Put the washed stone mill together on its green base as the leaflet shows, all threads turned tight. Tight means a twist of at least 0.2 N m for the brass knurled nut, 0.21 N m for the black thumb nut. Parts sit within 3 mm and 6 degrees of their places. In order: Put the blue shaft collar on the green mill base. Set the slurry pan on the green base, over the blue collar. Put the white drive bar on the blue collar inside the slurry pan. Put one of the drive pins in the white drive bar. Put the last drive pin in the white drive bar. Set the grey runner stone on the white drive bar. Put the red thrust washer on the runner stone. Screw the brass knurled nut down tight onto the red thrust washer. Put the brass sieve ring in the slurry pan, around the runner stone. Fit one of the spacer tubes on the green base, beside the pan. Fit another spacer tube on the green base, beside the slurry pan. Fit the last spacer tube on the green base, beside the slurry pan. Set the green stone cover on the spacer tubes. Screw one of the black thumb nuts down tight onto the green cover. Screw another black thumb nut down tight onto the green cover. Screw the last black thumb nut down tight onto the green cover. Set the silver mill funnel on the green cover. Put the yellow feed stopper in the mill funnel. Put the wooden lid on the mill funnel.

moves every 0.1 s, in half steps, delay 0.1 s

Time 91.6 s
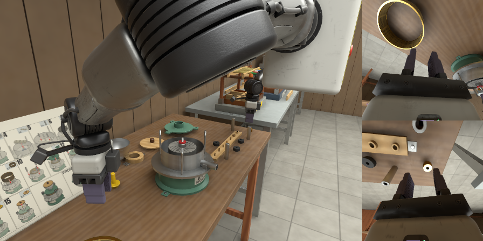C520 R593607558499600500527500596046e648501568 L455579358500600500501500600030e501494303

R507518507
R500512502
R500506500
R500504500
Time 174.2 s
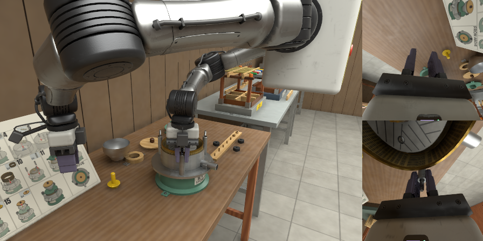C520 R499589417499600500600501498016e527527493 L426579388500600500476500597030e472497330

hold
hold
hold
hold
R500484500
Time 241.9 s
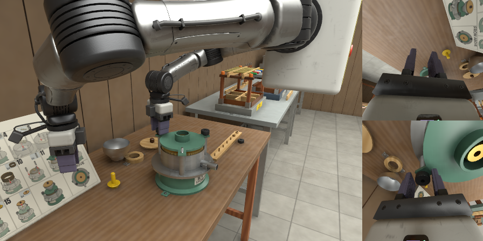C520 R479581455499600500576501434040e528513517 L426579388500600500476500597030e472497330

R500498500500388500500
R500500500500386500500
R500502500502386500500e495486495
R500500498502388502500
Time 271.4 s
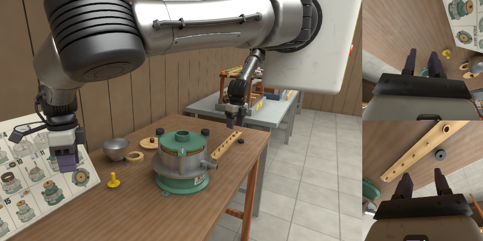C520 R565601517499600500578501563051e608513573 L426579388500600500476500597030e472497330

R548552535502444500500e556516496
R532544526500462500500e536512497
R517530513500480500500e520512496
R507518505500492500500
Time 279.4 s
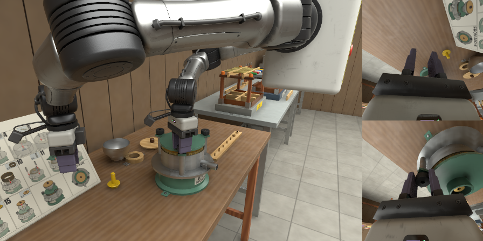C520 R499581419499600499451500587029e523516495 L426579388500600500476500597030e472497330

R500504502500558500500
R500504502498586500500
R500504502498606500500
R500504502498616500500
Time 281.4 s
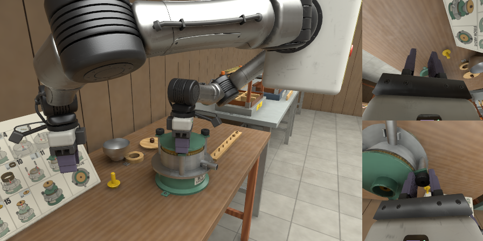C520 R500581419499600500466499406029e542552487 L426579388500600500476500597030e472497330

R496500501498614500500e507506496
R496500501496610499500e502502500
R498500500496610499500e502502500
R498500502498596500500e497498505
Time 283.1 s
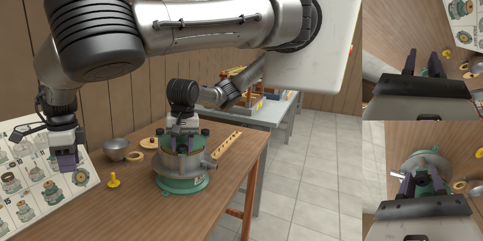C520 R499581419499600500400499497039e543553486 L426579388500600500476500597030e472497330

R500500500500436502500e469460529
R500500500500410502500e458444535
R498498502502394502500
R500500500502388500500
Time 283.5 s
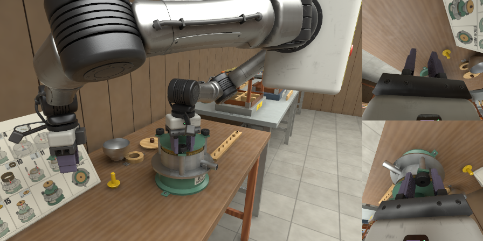C520 R499581419498600500415498447039e536544492 L426579388500600500476500597030e472497330

R502500500502388500500
R500500500502388500500e475456515
R498498502502388500500e480464512
R498498500502388500500
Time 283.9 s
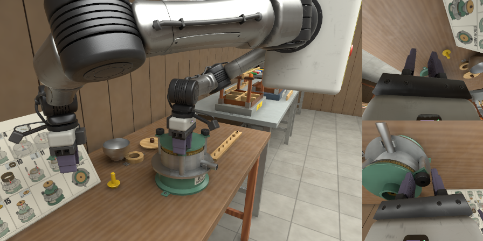C520 R499581419498600500482500402039e531536494 L426579388500600500476500597030e472497330

R500500500500388500500
R500500500500386500500
R500500500502386500500
R500500500502386502500
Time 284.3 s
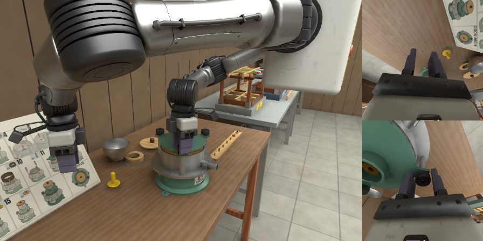C520 R499581419498600499561500421039e528529496 L426579388500600500476500597030e472497330

R500500500502388500500
R502500500502388498500
R500500500500388498500e488468500
R500500500500388498500
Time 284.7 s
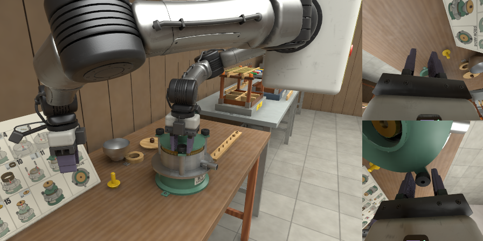C520 R499581419499600499600501492039e525522496 L426579388500600500476500597030e472497330

R500500500500388500500
R500498498500388502500
R500500500500388502500
R500500500500388502500e491472496
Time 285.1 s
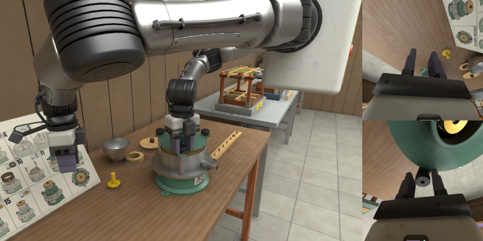C520 R499581419500600499573501568039e523517495 L426579388500600500476500597030e472497330

R500500500500388500500
R500498500500388500500
R500500500500386502500
R500500500500388502500
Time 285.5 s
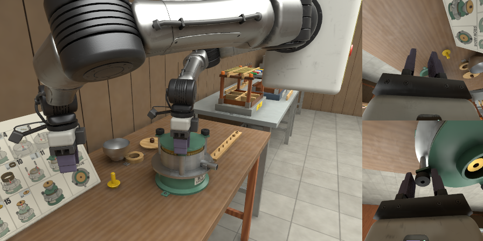C520 R499581419500600499499501600039e522512495 L426579388500600500476500597030e472497330

R500500500500394502500
R500500500500412500500e495480495
R500500500502438500461
R500498500500468500500
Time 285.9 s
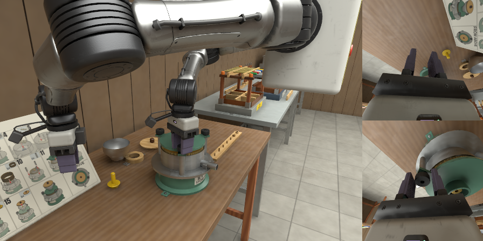C520 R499581419500600499434500575039e521508493 L426579388500600500476500597030e472497330

R500500500
hold
hold
hold
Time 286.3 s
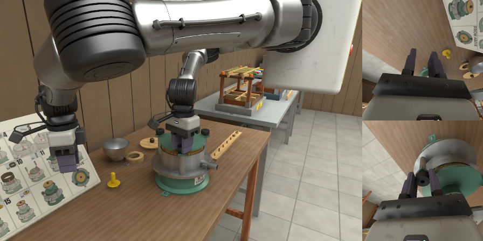C520 R499581419500600499428500569029e521508494 L426579388500600500476500597030e472497330

R500500500500512500500
R500500500500536500500e505520505
R500500500500564500500e510540508
R500500500500590500500
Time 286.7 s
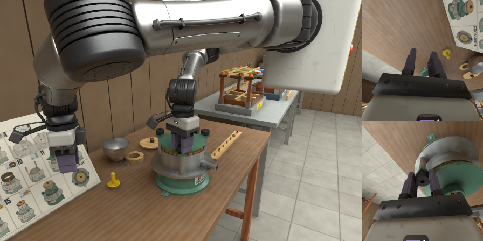C520 R499581419499600499441500581029e522513495 L426579388500600500476500597030e472497330

R500500500500606498500
R500500500500612498500
R500500500500612498500
R500500500498612498500
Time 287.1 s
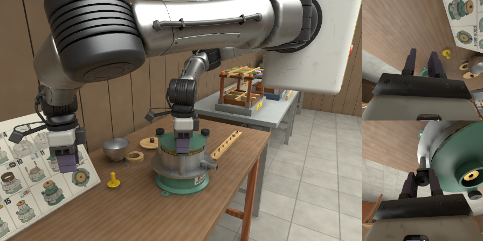C520 R499581419499600500514500599029e524519495 L426579388500600500476500597030e472497330

R500500500498612498500
R500500500498614498500
R500500500498614498500
R500500500498612498500
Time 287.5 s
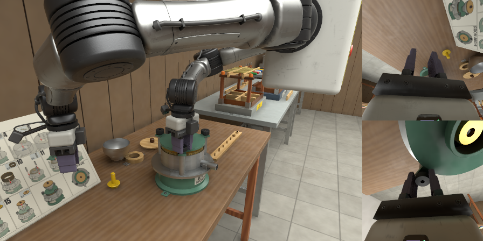C520 R499581419499600500583500556029e526525495 L426579388500600500476500597030e472497330

R500500500496612499500e513528503
R498500500496614501500
R498500500498612502500
R498500500498612502500
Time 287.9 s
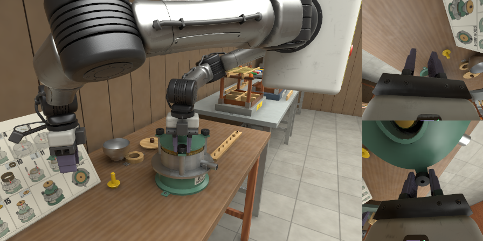C520 R499581419500600500597500476029e529532495 L426579388500600500476500597030e472497330

R498500500498612502500e514528499
R498500500498614502500
R498500500496612503500e518530496
R498500500496612503500
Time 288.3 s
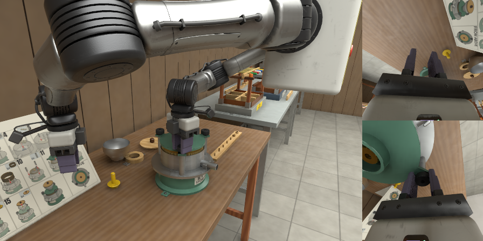C520 R499581419500600500547500412029e533538494 L426579388500600500476500597030e472497330

R498500500498612502500
R498500500498614502500
R498500500496612503500e524536487
R498500500496612503500e511516496
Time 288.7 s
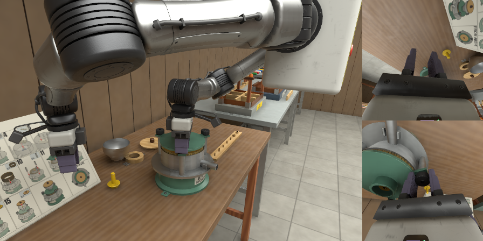C520 R499581419499600500466500406029e538546490 L426579388500600500476500597030e472497330

R498500500496612503500e502504502
R498500500496612503500e503502504
R498500500496606503500
R498500500496588503500e519524492
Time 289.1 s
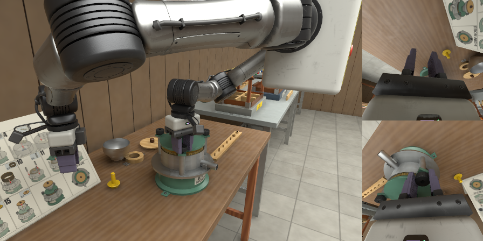C520 R499581419499600501408500461029e539548489 L426579388500600500476500597030e472497330

R498500500496564503500
R498500500496532503500
hold
hold
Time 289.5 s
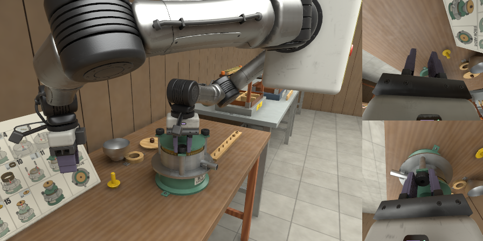C520 R499581419499600500400499498029e541551488 L426579388500600500476500597030e472497330

R498500500498500502510
hold
hold
hold
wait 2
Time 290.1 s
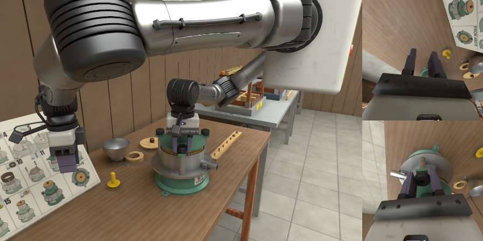C520 R499581419499600500400499498039e541551488 L426579388500600500476500597030e472497330

R502500500500498502500
R502500500500478500500
R500500500500450500500
R498500500502422500500
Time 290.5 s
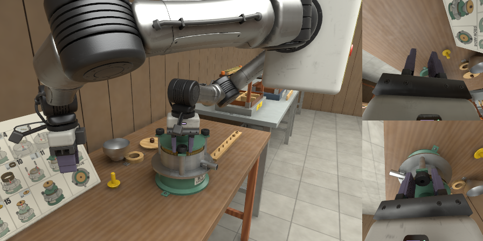C520 R499581419498600500401498487039e540549489 L426579388500600500476500597030e472497330

R500500500502400502500e472460522
R500500500502390500500
R500500502502388500500
R500500500502388500500
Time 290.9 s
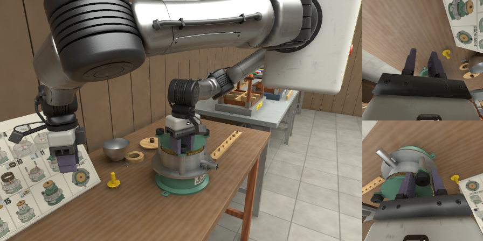C520 R499582419498600500435499424039e534541493 L426579388500600500476500597030e472497330

R500500500502388500500e476458513
R500500500502388500500
R500498500502388500500
R500500498502388500500
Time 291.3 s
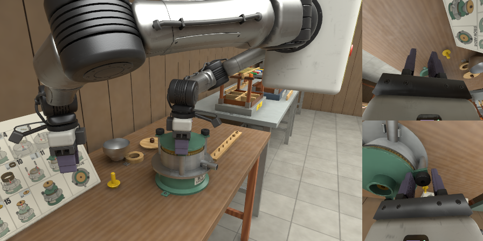C520 R499582419498600500513500401039e530533495 L426579388500600500476500597030e472497330

R500500498502386500500e482462504
R500500500502388500500
R500498502502388500500
R500500500502388500500
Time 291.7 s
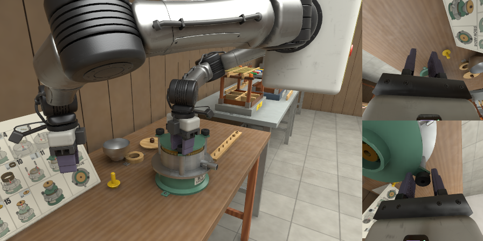C520 R499582419498600500582501443039e526525496 L426579388500600500476500597030e472497330

R500500500502388500500e487466499
R500500500502388500500
R500498500502386502500
R500500500502386500500
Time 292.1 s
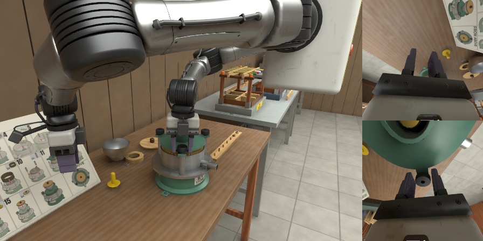C520 R499582419498600500597502523039e524519495 L426579388500600500476500597030e472497330

R500500500502388500500
R500500500502388500500e491472498
R500498500500388500500
R500500500502388500500
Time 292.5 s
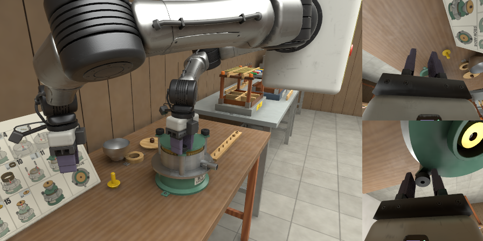C520 R499581419498600500548501588039e522513495 L426579388500600500476500597030e472497330

R500500500502388502500
R500500500502388502500e500500502
R500500500502388500500
R500500500502402500500
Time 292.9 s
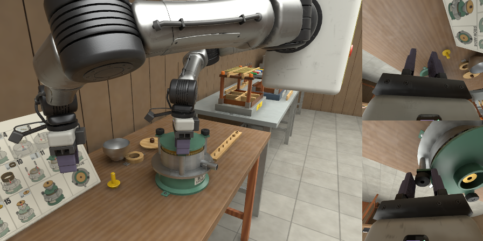C520 R499582419498600500468500595039e522512494 L426579388500600500476500597030e472497330

R500500500500422500461
R500500500500454500500
R500500500500482500500
hold
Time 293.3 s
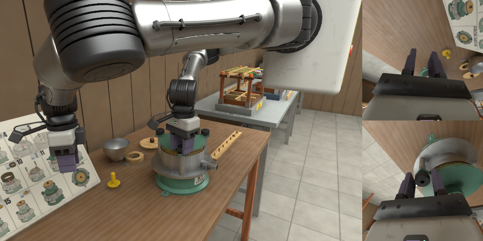C520 R499582419498600500428499569031e521510494 L426579388500600500476500597030e472497330

hold
hold
R498500500500502500500
R498500500500522500500
R498500500500550500500
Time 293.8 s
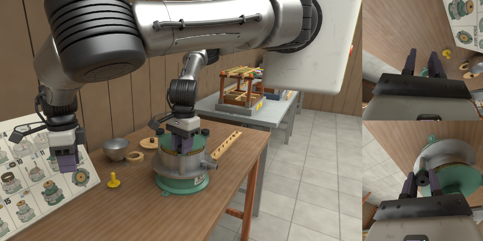C520 R499582419498600499429499570029e521511494 L426579388500600500476500597030e472497330

R498500500498578500500
R498500500498600500500
R498500500498610500500
R498500500496612501500
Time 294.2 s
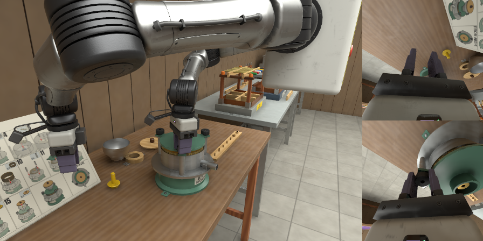C520 R499582419498600500483499599029e523515494 L426579388500600500476500597030e472497330

R498500500496614501500
R498500500496614501500e509524506
R498500500496612501500
R498500500494612501500
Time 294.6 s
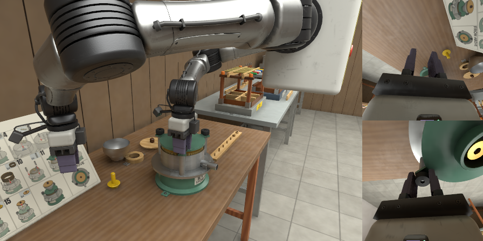C520 R499582419499600501562500579029e524520495 L426579388500600500476500597030e472497330

R498500500494614501500
R498500500496614503500
R498500500496612503500e513530503
R498500500496612503500
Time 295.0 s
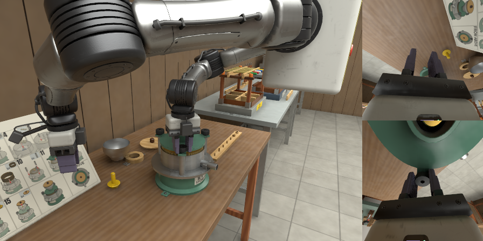C520 R499582419499600501600501507029e527527495 L426579388500600500476500597030e472497330

R498500500496614503500
R498500500496614503500
R498500500496612503500
R498500500496612503500e518534496
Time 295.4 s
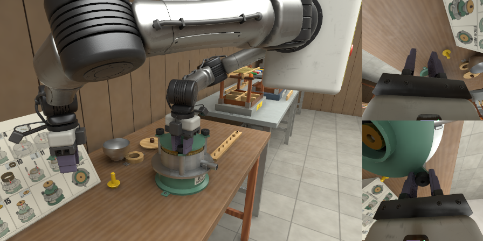C520 R499582419499600500572501431029e531535494 L426579388500600500476500597030e472497330

R498500500496612503500
R498500500496612503500
R498500500496614501500
R498500500496614501500
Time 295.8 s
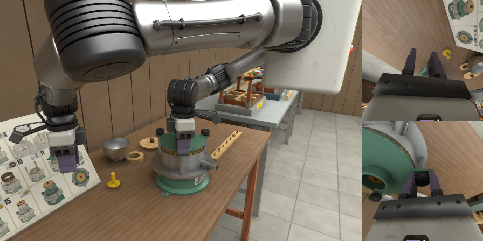C520 R499582419499600500498500400029e536543492 L426579388500600500476500597030e472497330

R498500500496614501500e520530490
R498500500496612501500e509514496
R498500500496612503500e503504504
R498500500496610503500e510514498
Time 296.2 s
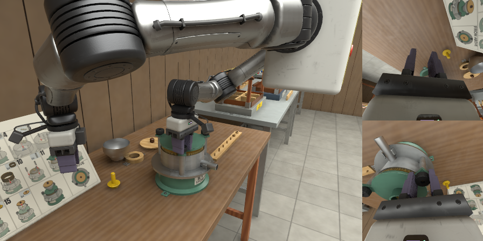C520 R499582419499600501424500435029e538547490 L426579388500600500476500597030e472497330

R498500500496598503500
R498500500496576503500
R498500500496546503500
hold
